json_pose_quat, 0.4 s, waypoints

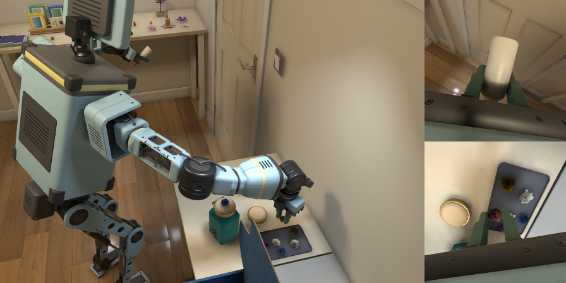R 334 -730 86, -1 0 -100, -6 -100 0, 24. L 567 339 190, 79 -15 -59, -19 -98 -1, 35. Base. Camera -420 -1134 1139, 54 53 -65, 71 -70 1
{"right": {"position": [0.334, -0.730, 0.086], "rotation": [0.001, 1.000, -0.030, -0.003], "gripper": 0.024}, "left": {"position": [0.567, 0.339, 0.190], "rotation": [0.038, 0.888, -0.089, 0.449], "gripper": 0.035}, "base": [0.000, 0.000, 0.000]}

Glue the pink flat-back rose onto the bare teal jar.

{"right": {"position": [0.348, -0.651, 0.162], "rotation": [0.001, 1.000, 0.015, -0.004], "gripper": 0.021}, "left": {"gripper": 0.033}}
